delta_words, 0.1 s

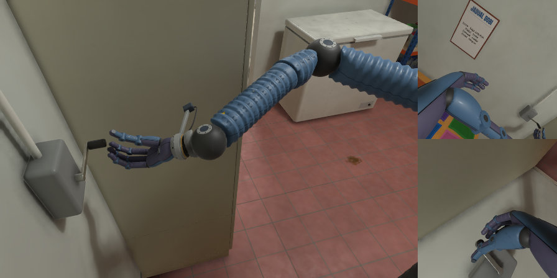R -240 440 478, -93 -37 -5, -37 91 17, 45, tips 15 12 144, 23 72 142, 6 72 142, -10 73 137. L 328 225 -63, -74 19 65, 66 -3 75, 116, tips 15 27 139, 23 -111 142, 6 -111 142, -11 -111 137. Camera 1662, -1 68 74, 100 2 0

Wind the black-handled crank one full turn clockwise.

R left 18 down 1 near 6 close 10t500505500i500495500m500495500r500495500 L right 0 tipaway 0
